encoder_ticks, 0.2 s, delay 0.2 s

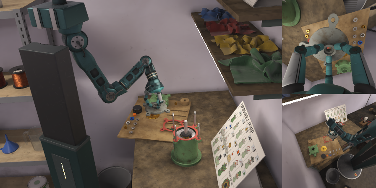R joints 36 14 110 -44 -112 -117, 333 -270 201, 0 0 -100, 51 86 0, 34, tips 0 -25 151, 22 12 152, -22 13 152. Torso joints 844. Base. Camera -928 -946 1041, 75 46 -47, 48 -87 -8
2457,2210,3294,1552,774,720,34,0,-25,151,22,12,152,-22,13,152,844,0,0,2048

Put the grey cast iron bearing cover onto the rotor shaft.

2580,2311,3325,1587,771,516,19,0,10,129,-21,-13,114,21,-12,114,844,0,0,2048
